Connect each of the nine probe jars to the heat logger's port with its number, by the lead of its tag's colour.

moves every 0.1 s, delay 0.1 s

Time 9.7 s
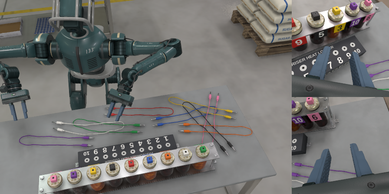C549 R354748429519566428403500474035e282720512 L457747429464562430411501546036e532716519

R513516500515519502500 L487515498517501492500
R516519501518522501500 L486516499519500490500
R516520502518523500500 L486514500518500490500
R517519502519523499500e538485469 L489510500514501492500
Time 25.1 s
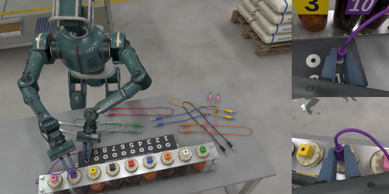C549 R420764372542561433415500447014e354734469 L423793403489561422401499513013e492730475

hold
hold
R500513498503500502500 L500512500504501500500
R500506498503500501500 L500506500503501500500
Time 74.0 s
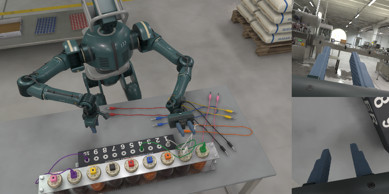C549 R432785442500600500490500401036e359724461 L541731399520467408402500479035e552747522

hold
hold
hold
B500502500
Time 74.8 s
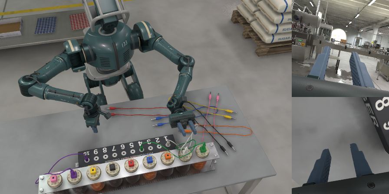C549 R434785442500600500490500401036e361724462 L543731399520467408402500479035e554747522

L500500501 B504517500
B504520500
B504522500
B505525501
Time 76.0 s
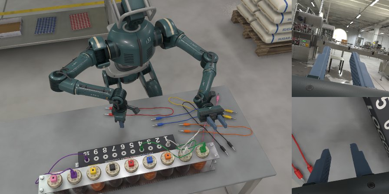C549 R471785450500600500490500400036e400724470 L580731408520467408402500479035e592747531

B507539500
B508538500
B508538500
B508538500
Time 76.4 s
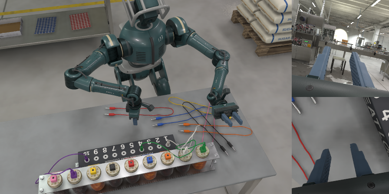C549 R488785454500600500490500400036e417724474 L597731412520467408402500479035e610747535

B508538501
B507537501
B507535500
B507534500
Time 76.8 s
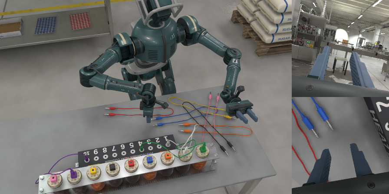C549 R505785458500600500490500400036e434724478 L614731416520467408402500479035e626747539

B507533500
B506531500
B506529500
B505527501
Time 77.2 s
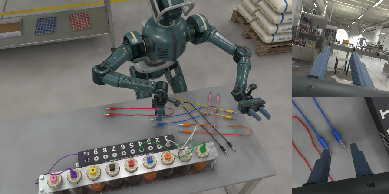C549 R518785461500600500490500400036e445724480 L627731419520467408402500479035e637747541

B505525501
B505522500
B504519500
B503517500
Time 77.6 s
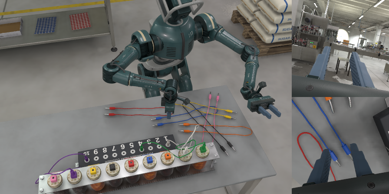C549 R529785463500600500490500400036e456724483 L638731421520467408402500479035e648747544

B503514500
B502511500
B501508500
B501505500
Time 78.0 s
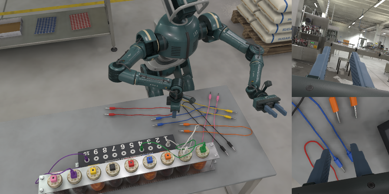C549 R536785465500600500491500400036e463724484 L645731423520467408402500479035e655747546

hold
hold
hold
hold
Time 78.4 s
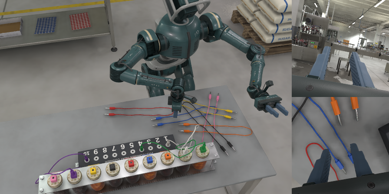C549 R537785465500600500491500400036e464724484 L646731423520467408402500479035e656747546

hold
L497503501504498501500
L492507504509495502500
L487512507514491504500
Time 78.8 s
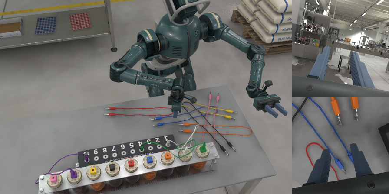C549 R537785465500600500491500400036e464724484 L644732424524473407403500475035e656746546

L482517509520488507500
L478522510524487509500e489478488
Re501498500 L477524512525486510500e483479484
L477525514525485512500e477485481
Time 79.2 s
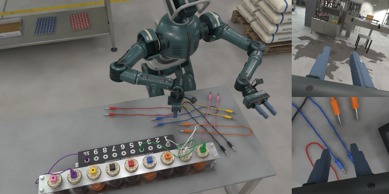C549 R537785465500600500490500400036e464724484 L637740428541503409409500459035e654740543

L476525514524485514500e473490480
L475523515523485516500e471492481
L474524516522485517500e469494482
L473523517521485518500
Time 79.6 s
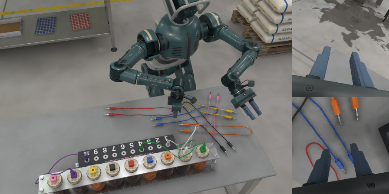C549 R537785465500600500491500400036e464724484 L624752435554549432422499438035e639734533

L473523517521486518500
L472523517520486519500
L471522517518485521500
L471521517516485522500
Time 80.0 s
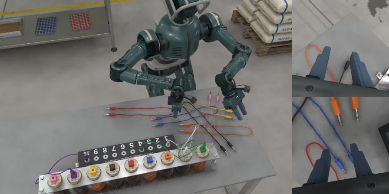C549 R537785465500600500491500400036e464724484 L613761442549577459435500424035e627734528

L470520517515485522500
L469519516514486523500
L469519515513486523500
L468519515511485524500
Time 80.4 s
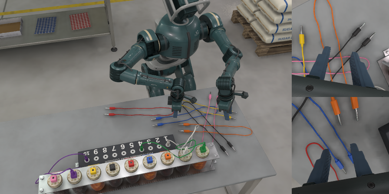C549 R537785465500600500491500400036e464724484 L599769449523596488454500411035e615735524

L467518514510485525500
L468516514508486525500
L467516513507486526500
L467516512505486527500e519532505
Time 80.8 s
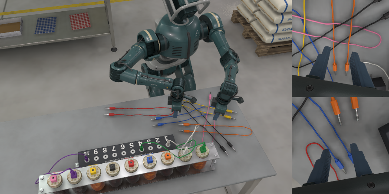C549 R537785465500600500491500400036e464724484 L583778457481598504478500402035e613744524

L467515511504486527500
L467514511503485527500
L469514509501486526500
L474516507500488522500
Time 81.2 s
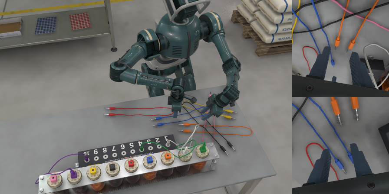C549 R537785465500600500491500400036e464724484 L570783461447585501498500400035e620758527

L480517506499491517500
L488515504499495510500
L495512501500498504500
L498507500
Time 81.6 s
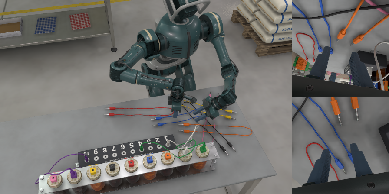C549 R537785465500600500491500400036e464724484 L563790463430571493509500400035e622775535

hold
L500500500500500500500
hold
L498501500500501500500
L488509499500504500500
L477517499500508500500
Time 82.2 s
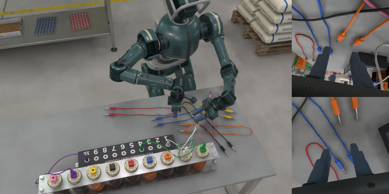C549 R537785465500600500490500400036e464724484 L562791463430571494509500400035e621776535

L476523498500508500500
L481523498500506500500
L490520500500504500500
L497516500
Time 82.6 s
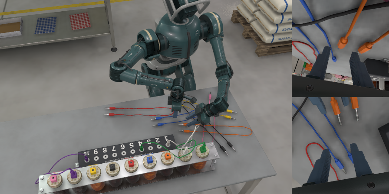C549 R537785465500600500491500400036e464724484 L552802462429571502497500400035e612775532

L500511500
L500508500
L500505500
hold
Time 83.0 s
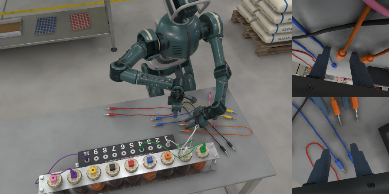C549 R537785465500600499491500400036e464724484 L552805462429570502497500400035e611776533

hold
L500505500501499499465
hold
hold
hold
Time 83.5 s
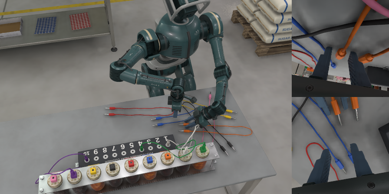C549 R537785465500600500491500400036e464724484 L552805462429570501497499400021e611776533

hold
hold
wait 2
R500500500501500500500 L500498502
L502490501501501499500
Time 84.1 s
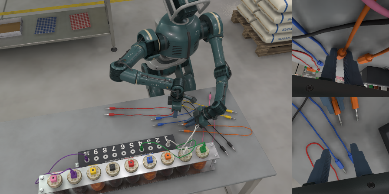C549 R537785465500600500490500400036e464724484 L552805462429571502497500400013e611776533

L511479500500503496500
L523472500500506491500
L538473500499510485500
L549477499498514481500
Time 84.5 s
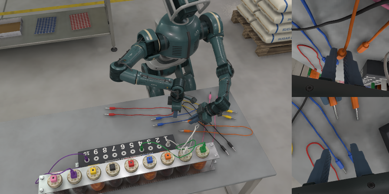C549 R537785465500600500490500400036e464724484 L562795462440580507488500401013e614766529

L556478498496515479500
R501501499500500501500 L559478498494516478500
R507501497500500504500 L560479498493516478500
R513502493501499508500 L560479497492515478500e520472499
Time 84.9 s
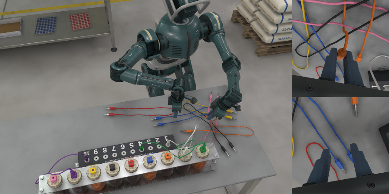C549 R538785465498600500491500400036e467723483 L587785461472595510465500406013e620752526

R523503487502499514500 L559477495491515479500
R531503483502499519500 L558477495490516480500
R537504480501498523500 L559476494488516480500
R537505481501498523500 L559476494487516481500
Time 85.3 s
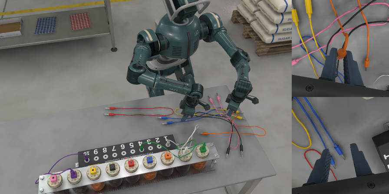C549 R551787458471596503493501400036e495722477 L614775459504600497443500418013e632743529

R531508485501498519500 L558476493486516482500
R522511488500498514500 L557475493485515483500
R512511493500499508500 L556475493484515484500e539493526
R504510497 L556474492483516485500
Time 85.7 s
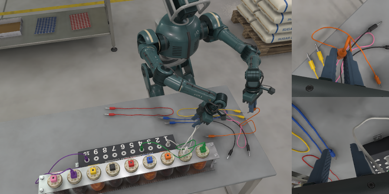C549 R561791453450587504495501400036e521728480 L639764456526592471425500434013e648740539

R500506499 L552474492482515486500
R500502499 L547476493483514488500
L536482495487510492500
L523489497491506495500
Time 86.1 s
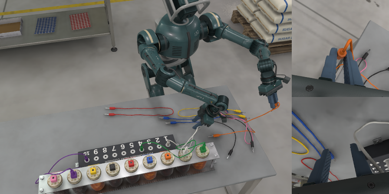C549 R562792452450587503495501400036e521729480 L660754453532577445413500450013e661740551

L511494498496503497500
L503498499499501499500
L499500500
hold
